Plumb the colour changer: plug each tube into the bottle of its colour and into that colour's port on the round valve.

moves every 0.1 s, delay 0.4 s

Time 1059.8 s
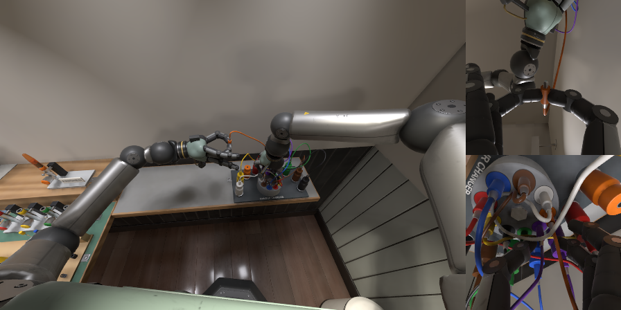C546 R540639364509593534417488555020t500483647i523540647m500520647r477542647e593543308 L497592351599496517483497599004t500514628i523412641m500492629r477422645e386610276

Rt500504499m500491498
Rt500501500m500490497
Rt500499500
Rt500497500
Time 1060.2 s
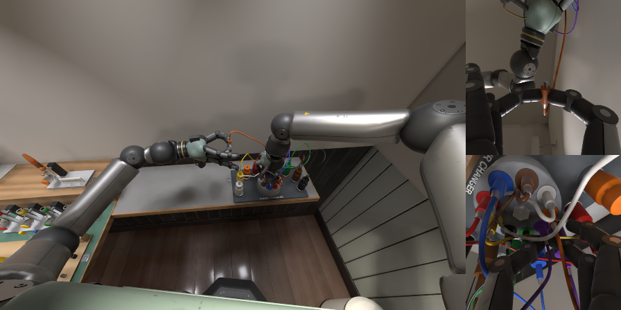C546 R540640364510593534417488555002t500494644i523538647m500514648r477546647e593543308 L497592352599496517483497599004t500514628i523412641m500492629r477422645e386610276

Rt500497500
Rt500497499
hold
hold
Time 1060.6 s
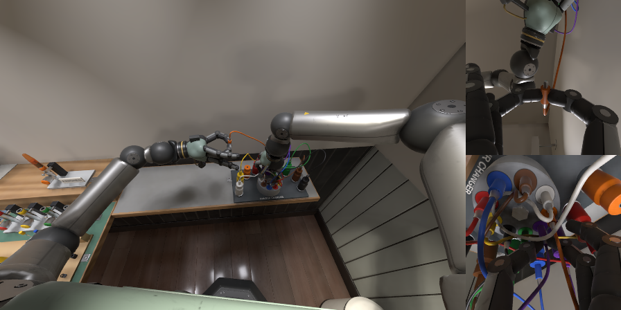C546 R540639364510593534417488555003t500491645i523538647m500511648r477545647e593543308 L497592352599496517483497599004t500514628i523412641m500492629r477422645e386610276

Rt500504500
R501499499t500502499i500521501m500496498r500521500
Rt500510496i500561486m500484492r500553486
Rt500517491i500551489m500472484r500544489
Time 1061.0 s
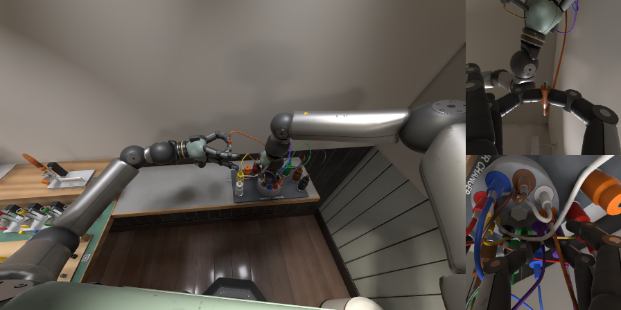C546 R540639365509593534417488555003t500487645i523538647m500508647r477545647e593543308 L497592351599496517483497599004t500514628i523412641m500492629r477422645e386610276

Rt500520490i500528491m500468480r500521493
Rt500517491i500498501m500471483r500501500
Rt500519490i500493504m500469480r500497502
Ri500494503r500497502
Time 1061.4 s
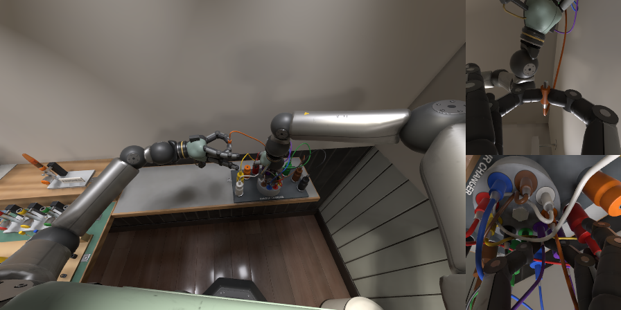C546 R540640364509594534417489555002t500488644i523559649m500508646r477566647e593543308 L497592351599496517483497599004t500514628i523412641m500492629r477422645e386610276

Ri500494503r500497501
Ri500495503m500469481
Ri500492503
Rr500493502
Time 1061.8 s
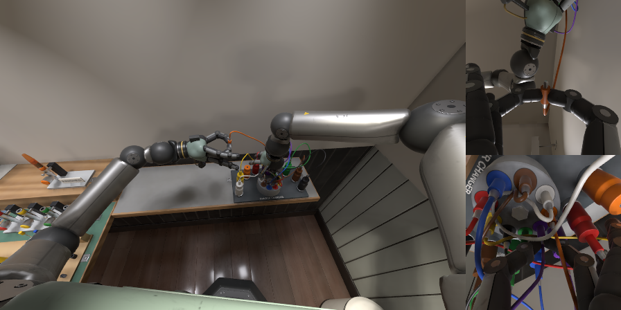C546 R540640365510593534417488555000t500489644i523584642m500507646r477581644e593543308 L497592351599496517483497599004t500514628i523412641m500492629r477422645e386610276

Ri500487505r500488504
Ri500486504r500488504
Ri500486504r500489503
Ri500486503r500492502
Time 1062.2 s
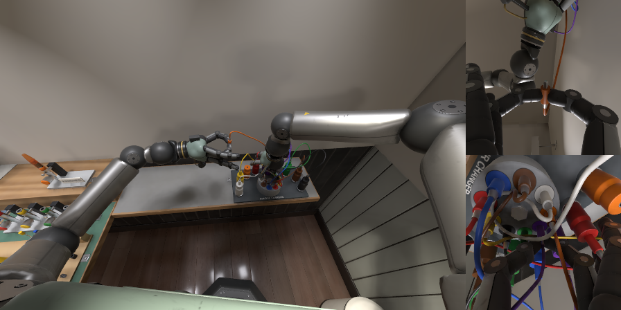C546 R540640365509593534417488555000t500489644i523576645m500507646r477578645e593543308 L497592351599496517483497599004t500514628i523412641m500492629r477422645e386610275

Ri500486503m500480489r500494501
Ri500486502r500495500
hold
hold
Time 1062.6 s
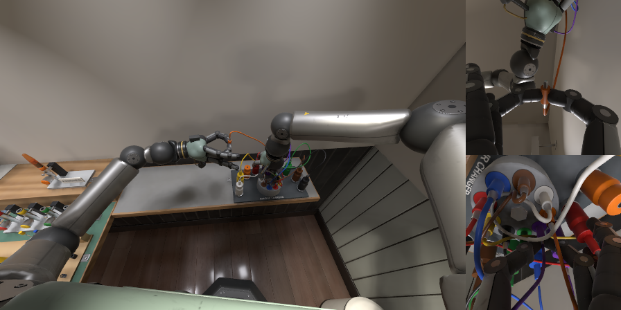C546 R540640364509593534417488555000t500489644i523564649m500507646r477564649e593543308 L497592351599496517483497599004t500514628i523412641m500492629r477422645e386610275

hold
Rt500500502i500500499m500499499r500497499
Rt500502503i500500499m500498499
Rt500505502i500503498r500496499
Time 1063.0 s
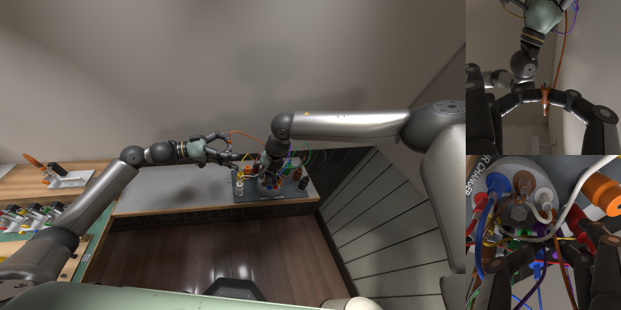C546 R539640364509593534417488554000t500490643i523555651m500508647r477558649e593543308 L497592351599496517483497599004t500514628i523412641m500492629r477422645e386610276

Rt500505502i500503498r500495500
Rt500505500i500498499r500495499
Rt500504498i500494500m500496498r500495499
Rt500503496i500492500m500497498r500496499
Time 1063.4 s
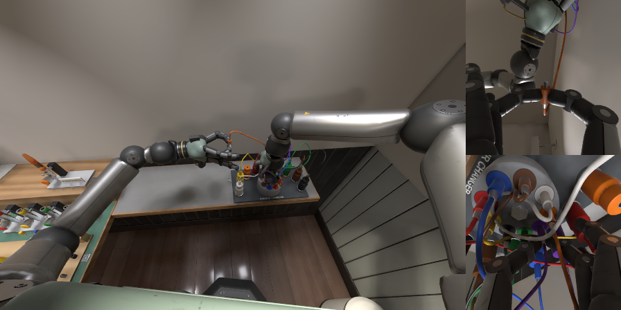C546 R540639365509593534417488555003t500490646i523550651m500510647r477555649e593543308 L497592351599496517483497599004t500514628i523412641m500492629r477422645e386610276

hold
hold
Rt500499500i500495499r500496499 Lt500485493m500526475
Rm500498499
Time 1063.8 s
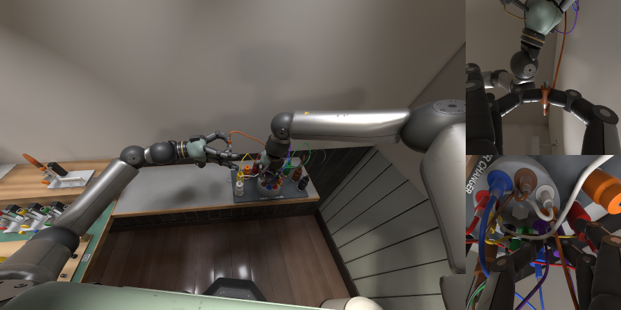C546 R540639365510593534417488555003t500491646i523548649m500512648r477549648e593543308 L497592352599496517483497599004t500514628i523412641m500492629r477422645e386610276

Ri500496499
Rt500504499i500525499m500494498r500524499
Rt500512495i500558484m500482492r500553486
Rt500519490i500548488m500472484r500543490
